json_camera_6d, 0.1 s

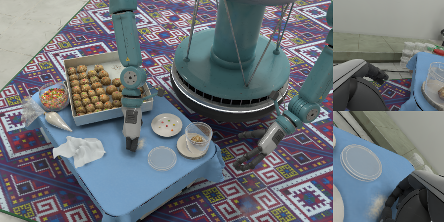R -101 111 1081, -4 69 72, -10 71 -69, 0, tips 18 38 106, 19 53 108, 6 44 69. L 223 117 1032, -74 31 59, 24 -69 68, 96, tips 15 12 123, 21 -106 124, 4 -106 125. Camera 851, 2 -70 -72
{"right": {"position": [-0.101, 0.111, 1.081], "rotation": [0.994, 0.101, -0.045, -0.104, 0.714, -0.693], "gripper": 0.000, "thumb": [0.018, 0.038, 0.106], "index": [0.019, 0.053, 0.108], "middle": [0.006, 0.044, 0.069]}, "left": {"position": [0.223, 0.117, 1.032], "rotation": [-0.622, -0.648, -0.440, 0.244, -0.694, 0.677], "gripper": 0.096, "thumb": [0.015, 0.012, 0.123], "index": [0.021, -0.106, 0.124], "middle": [0.004, -0.106, 0.125]}}

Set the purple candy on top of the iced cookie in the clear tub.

{"right": {"position": [-0.101, 0.108, 1.078], "rotation": [0.994, 0.106, -0.040, -0.104, 0.716, -0.690], "gripper": 0.000, "thumb": [0.018, 0.040, 0.105], "index": [0.019, 0.051, 0.107], "middle": [0.006, 0.044, 0.069]}, "left": {"position": [0.223, 0.117, 1.032], "rotation": [-0.622, -0.648, -0.440, 0.244, -0.694, 0.677], "gripper": 0.096, "thumb": [0.015, 0.012, 0.123], "index": [0.021, -0.106, 0.124], "middle": [0.004, -0.106, 0.125]}}
